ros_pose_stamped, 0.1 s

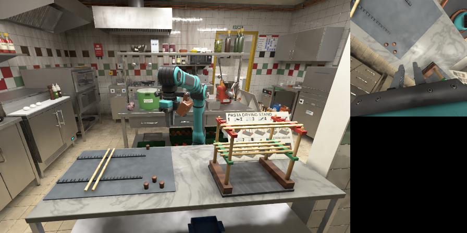R 504 -481 300, 0 0 -100, -59 81 0, 23. Base. Camera 1146 -753 589, -85 40 -34, 42 91 0
pose: {position: {x: 0.5042, y: -0.4811, z: 0.3004}, orientation: {x: -0.308, y: 0.951, z: 0.001, w: 0.002}}
gripper: {position: 0.0228}
base: {forward: 0.0000, left: 0.0000, turn_left: 0.000}

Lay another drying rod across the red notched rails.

pose: {position: {x: 0.4653, y: -0.5309, z: 0.2559}, orientation: {x: -0.262, y: 0.965, z: 0.001, w: -0.003}}
